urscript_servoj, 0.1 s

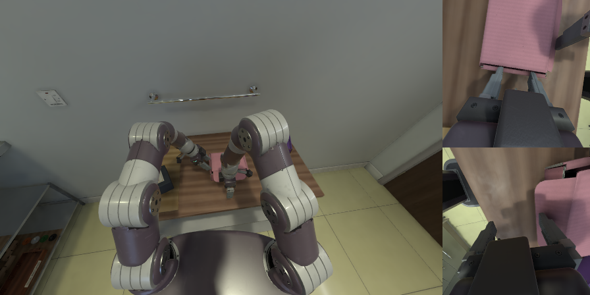R joints -26 39 -1 121 0 21 -70, 376 -34 64, 0 0 -100, 99 10 0, 93. L joints 0 33 34 77 48 44 -122, 507 75 79, 6 -51 -86, -99 -10 -1, 55. Torso joints 679. Base. Head 0 48. Camera 17 0 754, 67 0 -74, 0 -100 0
servoj([-0.4517, 0.6856, -0.0140, 2.1137, 0.0081, 0.3609, -1.2276]) # right
rq_move(2) # right
servoj([0.0011, 0.5739, 0.5902, 1.3386, 0.8326, 0.7642, -2.1226]) # left
rq_move(106) # left
set_torso([0.679])
set_base([0.000, 0.000, 0.0000])
set_head([0.0009, 0.8388])

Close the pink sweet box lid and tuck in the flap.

servoj([-0.4528, 0.6701, -0.0277, 2.1024, -0.0033, 0.3938, -1.2247]) # right
rq_move(0) # right
servoj([-0.0076, 0.5910, 0.5960, 1.3330, 0.8251, 0.7441, -2.1229]) # left
rq_move(105) # left
set_torso([0.678])
set_base([0.000, 0.000, 0.0001])
